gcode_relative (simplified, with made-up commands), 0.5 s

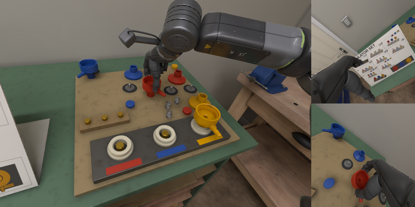R 570 -189 73, 0 0 -100, 100 -9 0, 58, tips 15 10 124, 24 83 125, 6 83 125, -10 40 66, -21 39 59. L 329 401 333, 0 0 -100, -100 0 0, 96, tips 15 12 123, 21 -106 124, 4 -106 125, -13 -107 122, -28 -104 102. Base. Head -22 30. Camera 204 -33 346, 66 -32 -68, -36 -93 9

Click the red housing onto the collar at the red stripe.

T1 G91 G1 X0.3 Y-0.2 Z-0.3 A0.0 B0.0 C0.0 S38.5
T1 M100 (thumb) 3.9 44.4 -13.8
T1 M100 (index) -1.9 -23.8 -3.9
T1 M100 (middle) -0.6 -20.3 -5.8
T1 M100 (ring) 0.0 0.0 -4.1
T1 M100 (little) 0.4 -0.1 -2.7
